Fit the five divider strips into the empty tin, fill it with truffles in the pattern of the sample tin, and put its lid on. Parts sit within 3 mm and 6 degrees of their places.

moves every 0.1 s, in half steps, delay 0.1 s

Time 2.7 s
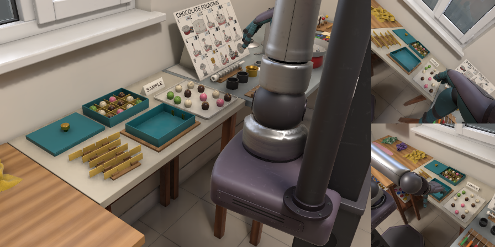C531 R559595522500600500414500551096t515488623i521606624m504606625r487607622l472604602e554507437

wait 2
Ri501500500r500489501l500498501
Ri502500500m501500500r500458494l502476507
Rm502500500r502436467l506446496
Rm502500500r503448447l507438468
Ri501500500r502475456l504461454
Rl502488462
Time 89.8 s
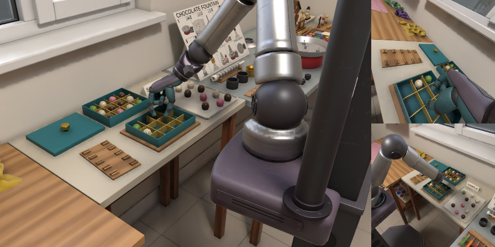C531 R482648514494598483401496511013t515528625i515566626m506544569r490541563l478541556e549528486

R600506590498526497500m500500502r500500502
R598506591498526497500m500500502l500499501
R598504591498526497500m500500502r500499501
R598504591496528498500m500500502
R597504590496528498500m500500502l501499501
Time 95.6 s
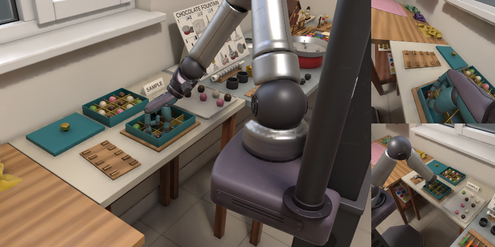C531 R478657496501598479400500495010t516530625i515564626m507544566r490542559l479541554e546532490

R502500499t500504499i500496499
Rt499500500i500499500
Rt500498500i500502500
R502498499t500497500i500503500
R502494499
R502488499
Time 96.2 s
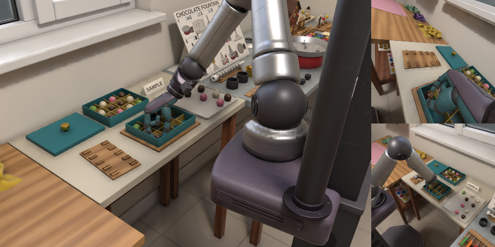C531 R478657496501598479400500495012t515528625i515565626m507544567r490542559l479541554e546532490

R503468500t501497500i500503500
R503448508501502502500
R510446543506506501500i500501500
R517456582508510501500i500499500m500500502r500500501l500500501
R522476619510512500500t500501500i500498500m500499504r500498503l500500502
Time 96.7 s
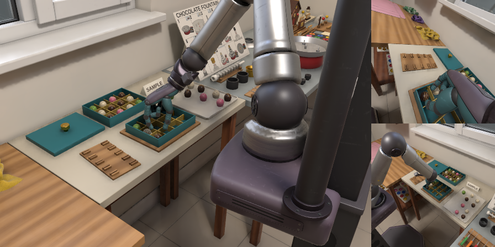C531 R479650499501598481400500497016t516525625i515568626m507544567r490542559l479541554e546527485

R525490634511514502500m500500502r500499505l500500503
R527500640511514502500t499502500m499500502r500499505
R528504641513514500500m499500502r500501503
R528504644513514500500r500500502l500500502
R527504642514514502500m500500502
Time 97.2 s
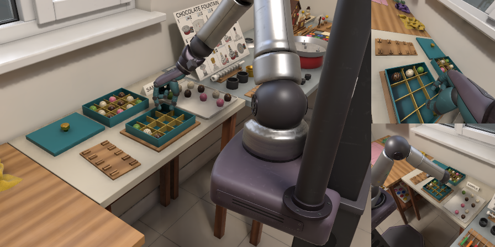C531 R484648527499599488400499506013t515527625i515567626m506544571r490541565l478541557e548530488

R527502642514514502500m500500502e496542538
R528502641514516502500m500500502l500499501
R528502641514516502500m500500502
R527504640514516502500m500500502
R527504640514514502500l501499501
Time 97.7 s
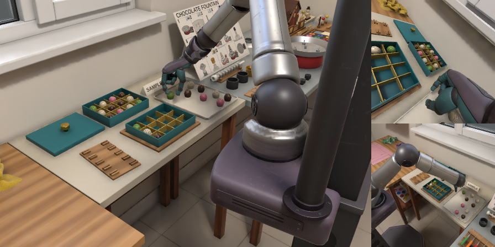C531 R490649557497600498401497517013t515527625i515567626m506543573r490540566l478540559e547539497

R526504635513514500500
R522502616513512500500
R516500588510510500500
R511498552
R505498524
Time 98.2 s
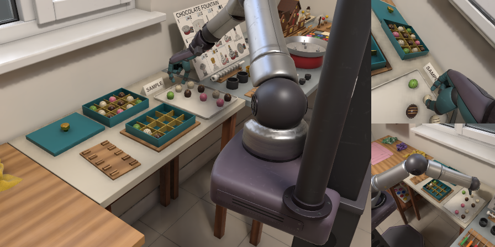C531 R494650583496600506403495525013t515527625i515567626m506543574r490540566l479539560e546552505

hold
hold
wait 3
R500512497t500499500i500501500
R500526497
R500538497
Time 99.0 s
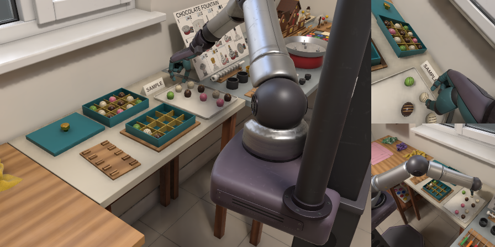C531 R494650584496600507403495525013t515527625i515567626m506543574r490540566l479539560e546554506

R502538499
R500526497
hold
R500502497
hold
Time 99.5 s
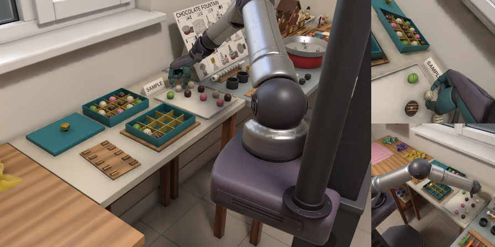C531 R494657584496600507403495525014t515526625i516567626m506543574r490540566l479539560e546558508

hold
Rt500507500i500495500
hold
Rt500507500i500494500
Rt500505498i500496498l500500499
Rt501507497i501493497m500500497r500500498l500500498
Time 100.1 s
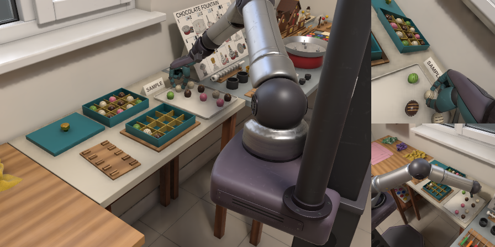C531 R494657584496600507403495525010t515530626i515565626m506543574r490540566l479539560e546558508

Ri501493498r500500497l501500497
Rt501509498i501492499m500500497
R500496497m500500497r500500497l501501497
R500494497
R500492497i501492498m500500497r500500497l500501498
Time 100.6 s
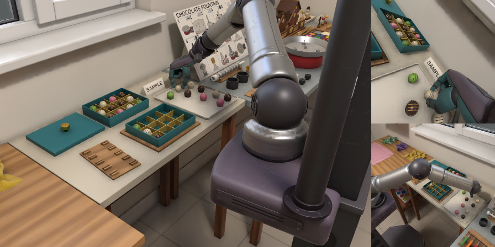C531 R494657584496600507403495525009t515531625i515565626m506544570r490540562l479539556e546558508

R502486499
R502480499m500500497r500501498l500501498
R500466497
R499448496
R491436474500496500500
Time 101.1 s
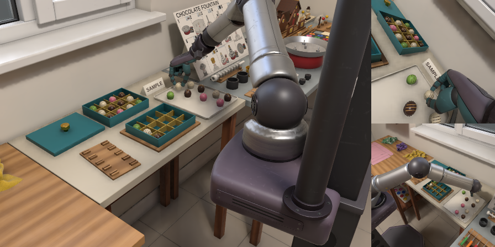C531 R494653584496600507403495525008t515531625i515564626m506544567r490541559l479541553e546556507

R478438441500490500500
R462454403500484500500e496428455
R453474378500480500500e498430454
R448490364500478500500e498436454
R447498360500478500500e499444458
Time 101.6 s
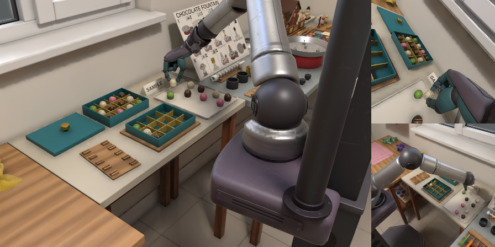C531 R488644569496600506402495517008t515531625i515564626m506544566r490541559l479541553e546544500

R446500358500478500500
R446500358498478501500
R444500359498476501500
R446500358498476501500
R446504361500478500500
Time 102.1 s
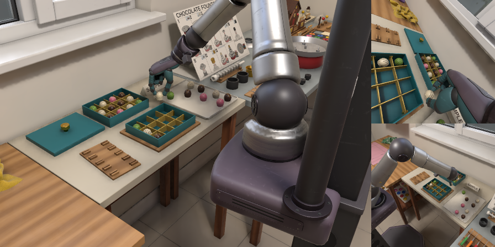C531 R477644541495600505400495501008t515531625i515564626m506544566r490541559l479541553e546534492

R449512366500478500500
R460530393500482500500
R477554432
R490564470
R498556491
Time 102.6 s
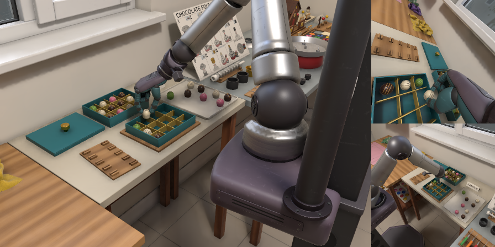C531 R468650518494600505401495488008t515531625i515564626m506544566r490541559l479541553e545532490

R500536497e497526522
Re497512510
R502506499t500507498r500501500
hold
hold
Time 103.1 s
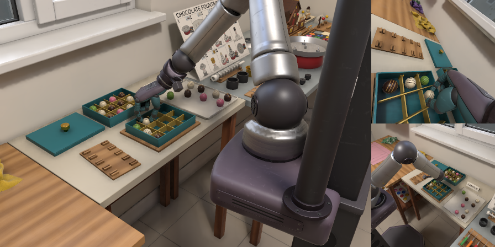C531 R468657518494600505401495488009t515531625i515564626m506544566r490541559l479541553e545537495

hold
Rt500506499i501494499
R502500499t500502500i500498500
Rt500499500i500501500
R502498499t500497500i500503500
R500494497
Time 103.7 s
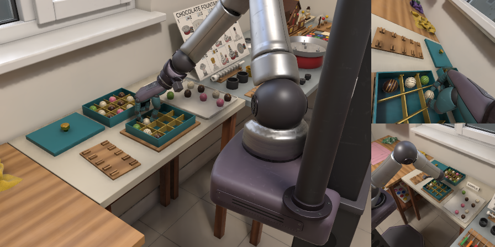C531 R468657518494600505401495488010t515530625i515565626m506544566r490542559l479541553e545537495

R502488499t500498500
R502468499m500500501r500500501l500500501
R506448508500502500500m500500502r500500502
R524446539499508498500i500499499m500500505l500499502
R548460574496516498500m500500505r500500502
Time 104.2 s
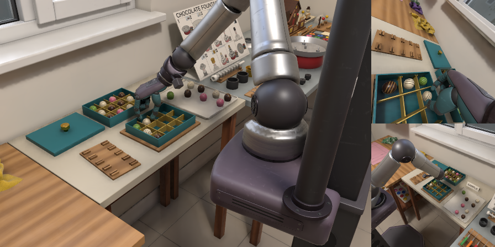C531 R468653519494600505401495488014t514527625i516568626m506544567r490542560l479541554e545534492

R566480605493524498500m500500505r500500502l500500502
R577494620493526498500i499499500m500500502l500500502
R578502624493526498500m500500502r500500502
R581506624493526498500r500500502l500500502e506530528
R581506624493526498500
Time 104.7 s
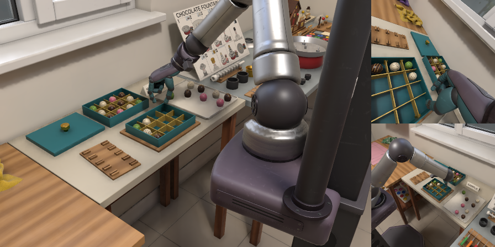C531 R480648538496600502400496503013t514527625i515566626m506543573r490542563l478540557e548534492

R581506624493528498500r500500502
R578506624493528498500r500499501
R577506620495526496500l501499501
R566504601495522496500r500499501
R552502579498518497500
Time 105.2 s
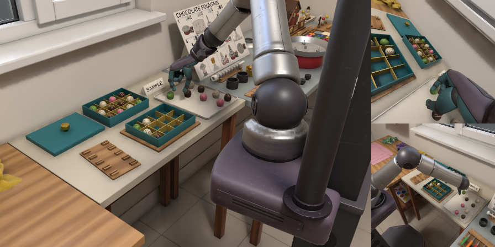C531 R497650564497600497403498523013t514527625i515566626m507543574r490541565l478540558e549543499

R532500546
hold
hold
R500498497500500500500
hold
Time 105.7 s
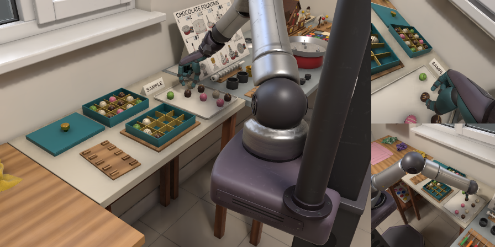C531 R504650574499600495405500530013t514527625i515566626m507543574r490540566l479539559e549547502

hold
R499512498t501499500i500502500
R499526498
R499538498
R499536498
R500526497
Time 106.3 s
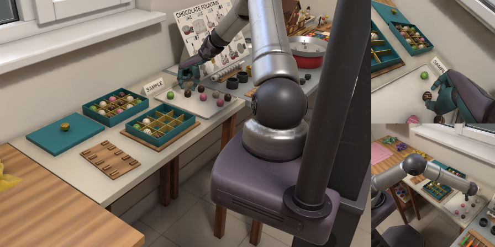C531 R503654574499600495405500530015t515526625i515568626m506543574r490540566l479539559e549550504

hold
hold
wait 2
Rt500507500i500494500
hold
Rt500507500i501494500
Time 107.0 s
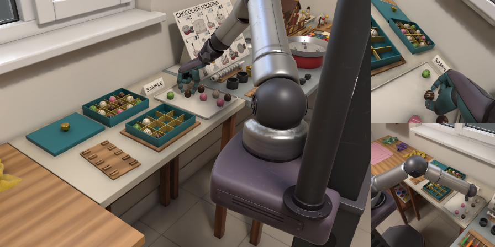C531 R503657574498600495405500530013t515527625i515567626m506543574r490540566l479539559e550552505

Rt500505498i501496498
Rt500507497i501493497m500500497r500500497l500500498
hold
Rt501509498i501492499m500500497l500500497
R502496499m500500497r500500497
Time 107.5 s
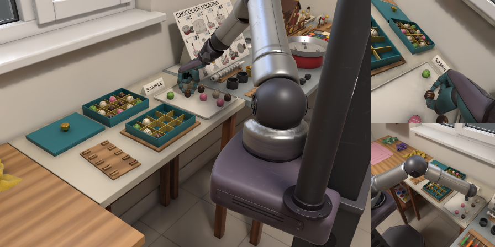C531 R503657574499600495405500530010t515529624i515565625m507544572r490540564l479539558e550552505

R502494499m500500497l501501498
R502490499
R500486497m500500497r499501498l500501498
R500480497
R500466497
